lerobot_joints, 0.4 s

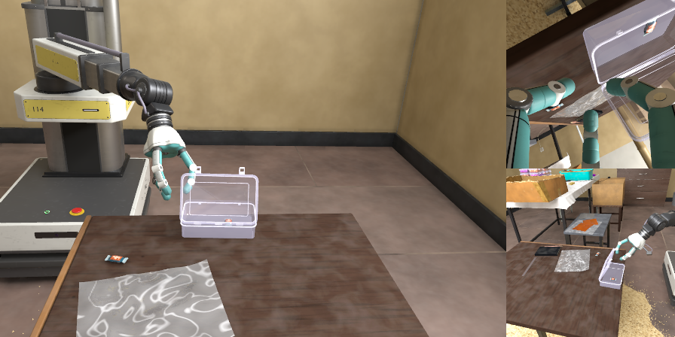R joints -38 70 75 -18 -50 5, 671 410 76, 65 21 -73, 54 56 63, 39, tips 0 -28 147, 24 14 146, -24 14 147. Torso joints 276. Camera 1548 472 529, -90 12 -41, 11 99 5
{"j1.pos": -37.9, "j2.pos": 70.3, "j3.pos": 74.5, "j4.pos": -17.5, "j5.pos": -50.4, "j6.pos": 5.0, "grip.pos": 28, "thumb_x.pos": 0.0, "thumb_y.pos": -28.0, "thumb_z.pos": 146.6, "index_x.pos": 23.9, "index_y.pos": 14.0, "index_z.pos": 146.4, "middle_x.pos": -23.7, "middle_y.pos": 13.9, "middle_z.pos": 146.7, "t1.pos": 276.4}

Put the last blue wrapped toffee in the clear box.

{"j1.pos": -28.0, "j2.pos": 93.8, "j3.pos": 97.9, "j4.pos": -5.5, "j5.pos": -54.2, "j6.pos": 3.2, "grip.pos": 28, "thumb_x.pos": 0.0, "thumb_y.pos": -27.3, "thumb_z.pos": 146.6, "index_x.pos": 23.2, "index_y.pos": 13.7, "index_z.pos": 146.5, "middle_x.pos": -24.1, "middle_y.pos": 14.0, "middle_z.pos": 146.8, "t1.pos": 277.4}
